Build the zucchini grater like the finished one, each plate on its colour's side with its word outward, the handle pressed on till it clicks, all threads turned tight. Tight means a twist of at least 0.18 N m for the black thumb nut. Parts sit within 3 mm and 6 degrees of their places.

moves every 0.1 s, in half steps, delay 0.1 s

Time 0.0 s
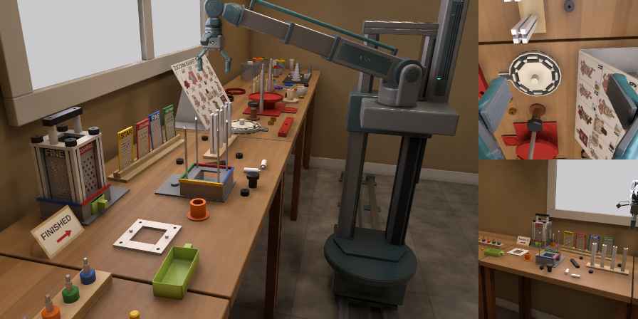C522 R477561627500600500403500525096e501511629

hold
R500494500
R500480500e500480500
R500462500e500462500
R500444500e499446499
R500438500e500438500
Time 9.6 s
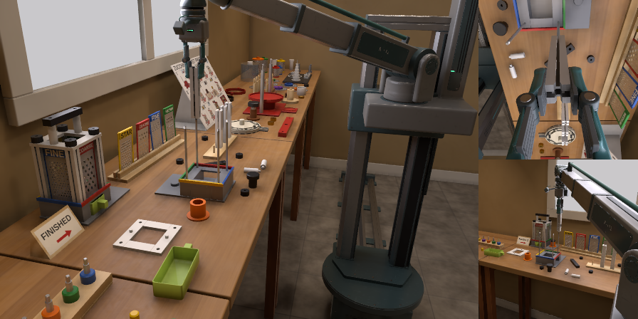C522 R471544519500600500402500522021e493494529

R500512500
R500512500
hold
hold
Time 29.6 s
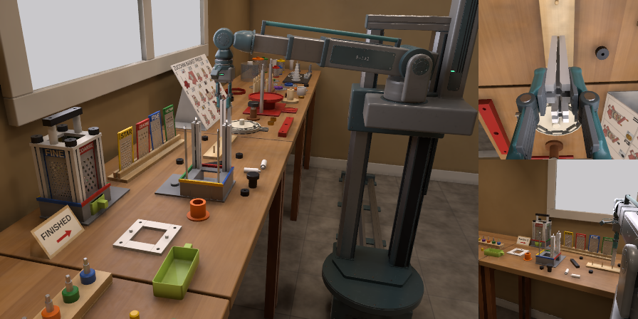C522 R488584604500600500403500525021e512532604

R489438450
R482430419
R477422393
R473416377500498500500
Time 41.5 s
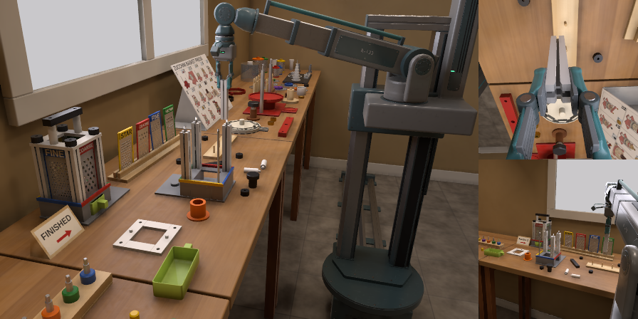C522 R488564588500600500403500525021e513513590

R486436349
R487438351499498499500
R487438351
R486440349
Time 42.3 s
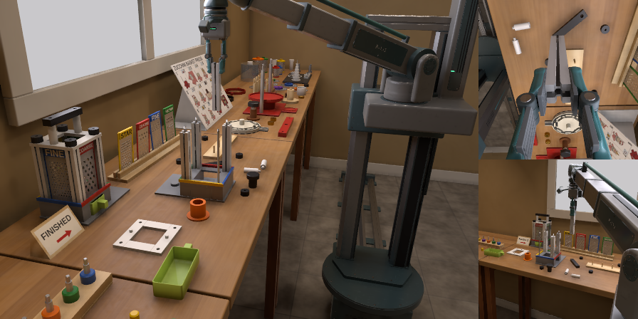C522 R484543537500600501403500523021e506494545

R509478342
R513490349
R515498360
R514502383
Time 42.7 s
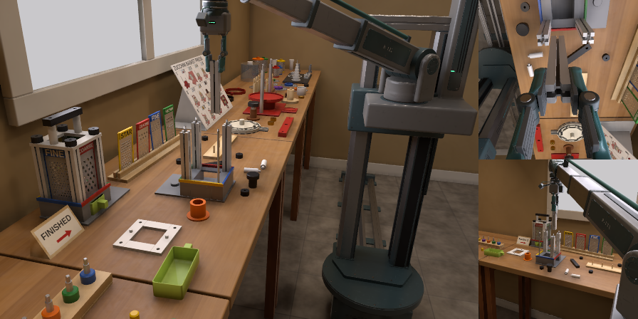C522 R485538510500600501403499523021e506490521

R513506409
R508518444
R504526472
R500524492
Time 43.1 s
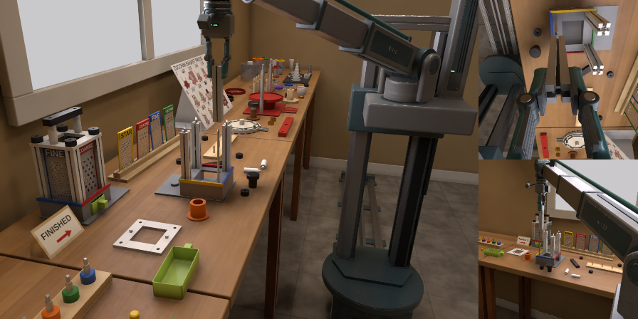C522 R488539493500600500403499523021e508490506

hold
hold
hold
hold
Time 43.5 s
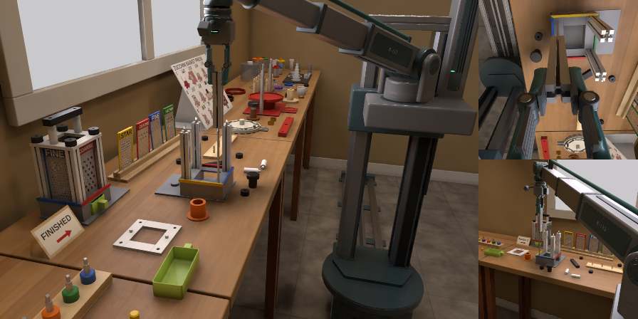C522 R488543492500600500403500523021e508493505

hold
R500502500
R500506500
R500510500
R500512500
R500512500
R500512500
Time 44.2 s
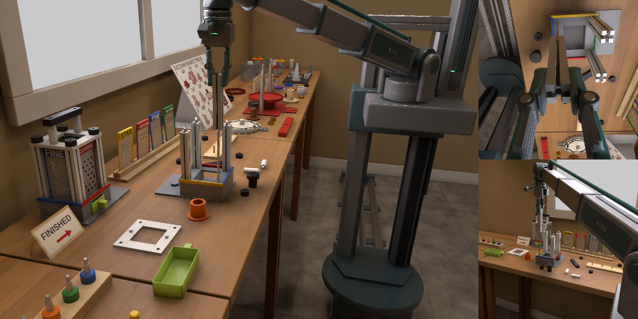C522 R488544492500600500403500523021e508494505

R500512500
R500512500
hold
hold
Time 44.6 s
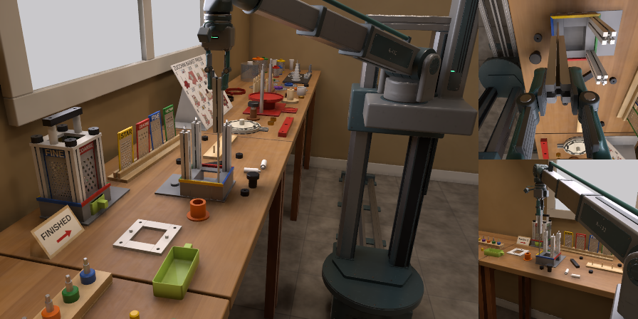C522 R488546492500600500403500523021e508496505

hold
hold
R500526500
R500556500
R500588500
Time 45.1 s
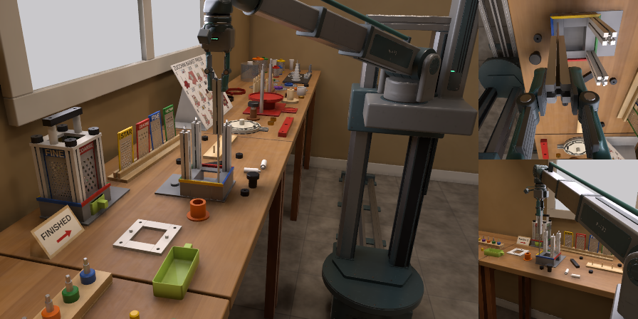C522 R488547492500600500403500523021e508497505

R500604500
R500612500
R500612500
R500602500
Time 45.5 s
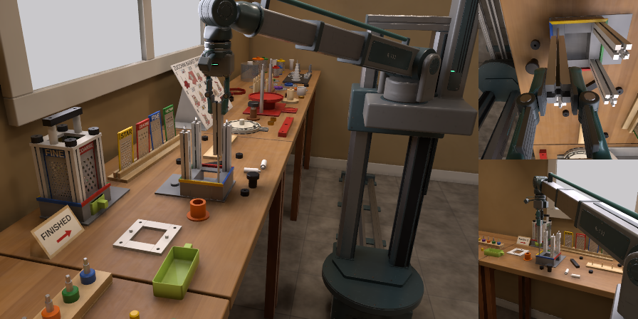C522 R488563492500600500403500523021e508512505

R500588500
R500566500
R500546500
R500526500
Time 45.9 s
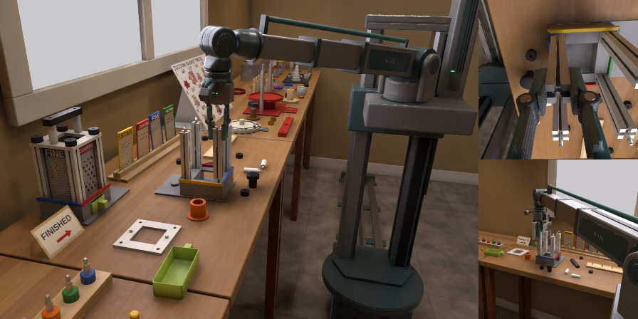C522 R488579492500600500403500523021e509525506

hold
hold
R500502500500500500513
hold
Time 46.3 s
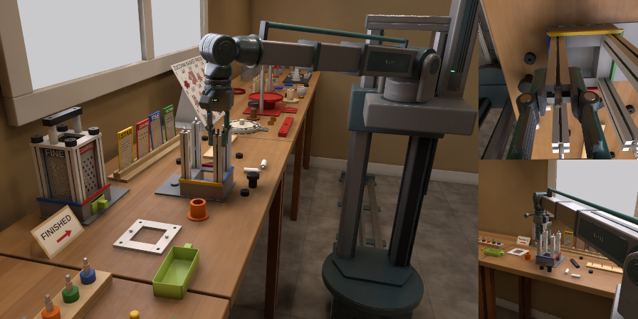C522 R488582492500600500403500523021e509528506

hold
hold
R500494500
R500476500
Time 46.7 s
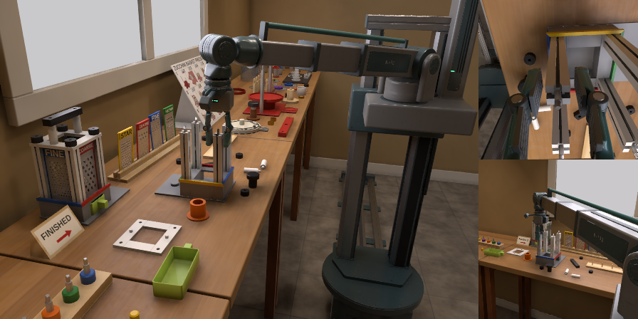C522 R488583492500600500403500523034e509528506

R500454500
R500436500
R497432503
R484438509
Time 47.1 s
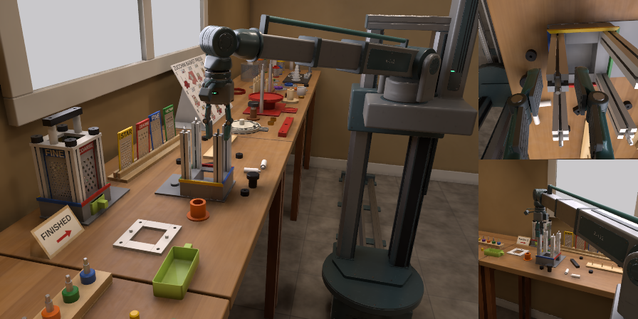C522 R488576492500600500403500523034e509523506

R468446521500502500500
R438454539500504500500
R410458556500506500500
R387474569
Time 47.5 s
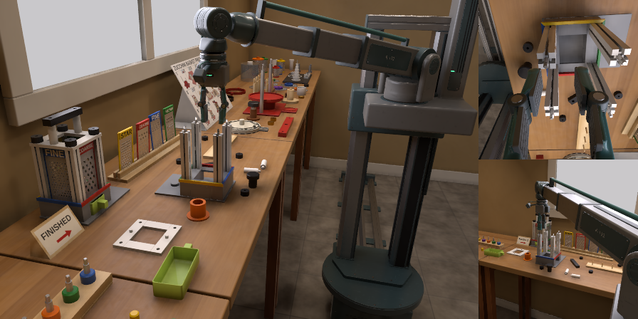C522 R483567495499600500403499523034e504514508

R374494576500506500500
R367512577500506500500
R364522574500506500500
R364530574
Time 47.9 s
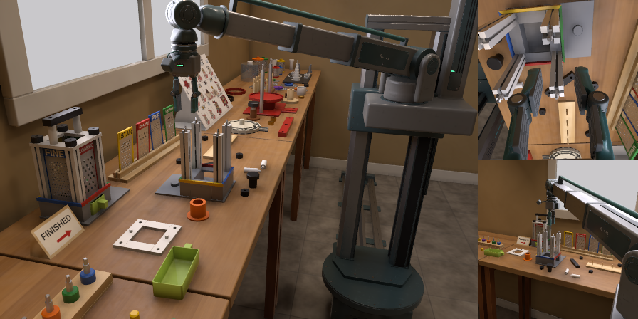C522 R463564507500600500404500527034e485512518

R366534573500504500500
R366538570500504500500
R369544567501506501500
R377544562
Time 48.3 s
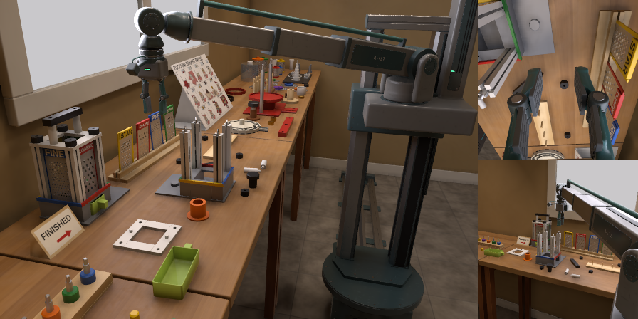C522 R440569519500600500404500529034e463516528

R389544557501504501500
R409538546
R429536538500502500500
R457534521
